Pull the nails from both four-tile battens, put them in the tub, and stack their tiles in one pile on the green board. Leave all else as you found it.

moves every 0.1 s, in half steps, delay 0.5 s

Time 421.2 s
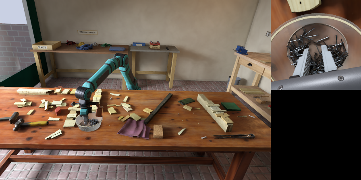C526 R420689499500600499495501600025

R491414521502498500503
R478396547502496502500
R466410577502494502503
R452442605502492500500
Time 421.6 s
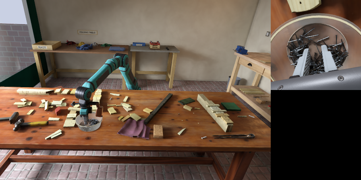C526 R420689499500600499495501600025

R442462627500490500503
R435480644500490500500
R432490652500488500503
R431494659500488500500
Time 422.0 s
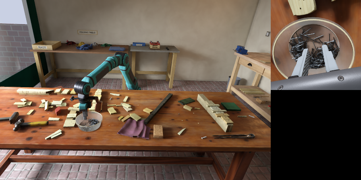C526 R418678503500600500494500600031

R429496659500488500503
R429496661502488500500
R429496659502488502503
R429496659502488502500
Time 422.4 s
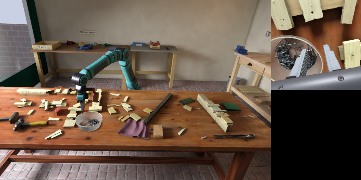C526 R408672521500600500488500599037

R429496659500488502503
R429498659500488500500
R430500657500488500500
R433506646502488500500
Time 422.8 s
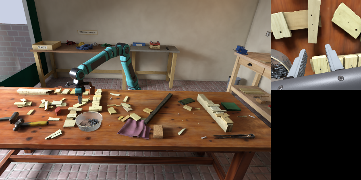C526 R397672546500600500482500598043

R441510633502490502500
R452522607502492502500
R465530581
R477532554
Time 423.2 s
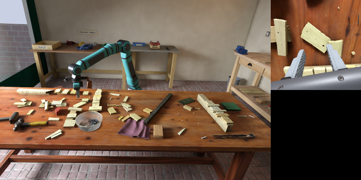C526 R384672573500600500474500597046

R486528534
R494518517
hold
hold
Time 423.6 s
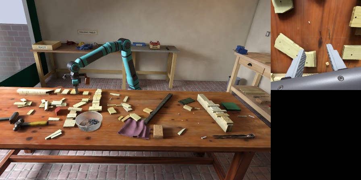C526 R376675590500600500470500595046

hold
hold
hold
hold
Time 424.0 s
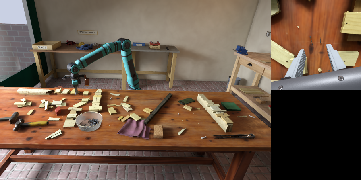C526 R374679595500600500469499595046

hold
hold
hold
hold
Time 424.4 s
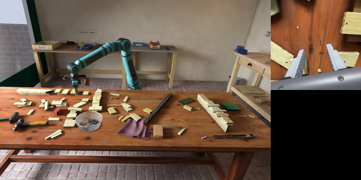C526 R374680595500600501469499595046

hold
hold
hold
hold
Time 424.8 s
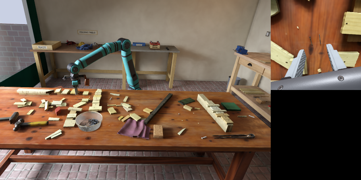C526 R374680595500600501469499595046

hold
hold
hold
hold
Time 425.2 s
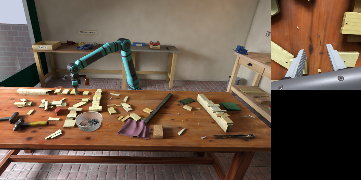C526 R374680595500600501469499595046

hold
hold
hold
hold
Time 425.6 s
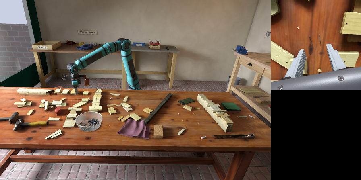C526 R374680595500600501469499595046

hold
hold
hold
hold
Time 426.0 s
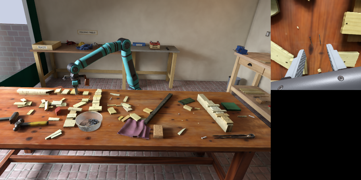C526 R374680595500600501469499595046

R498520502498502500500
R496542501498506500500
R494556501498508498500
R496558501
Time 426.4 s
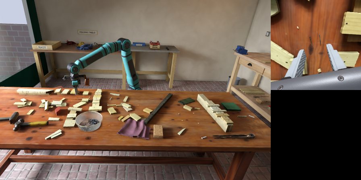C526 R374680595500600501469499595046

R498550502
R500542502500502500500
R502534502
R502526502
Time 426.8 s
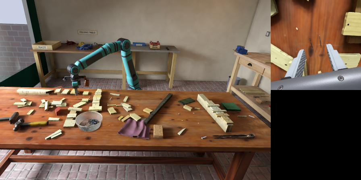C526 R373683595500600500471500596046

R500516500
hold
hold
R500500502500500500496
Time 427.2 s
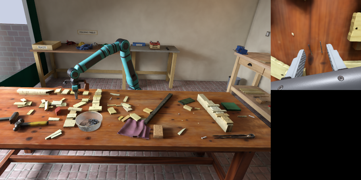C526 R373691595500600500473500596046

hold
R502500502500500500496
hold
R502500502500500500496
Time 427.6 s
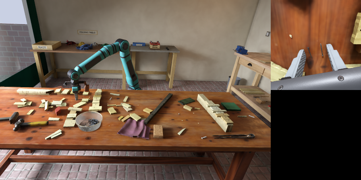C526 R373694595500600500473500596046

hold
R500500502500500500496
hold
R500500502500500500496
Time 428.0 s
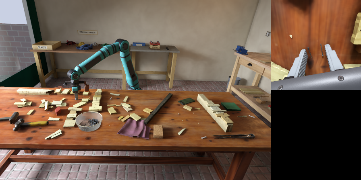C526 R373694595500600500473500596039

hold
R502500502500500500496
hold
R502500502500500500497
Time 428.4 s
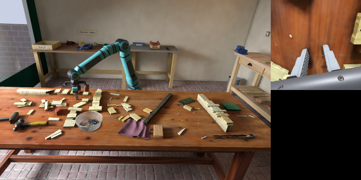C526 R373694595500600500473500596032

hold
R502500502500500500496
hold
R502500502500500500496
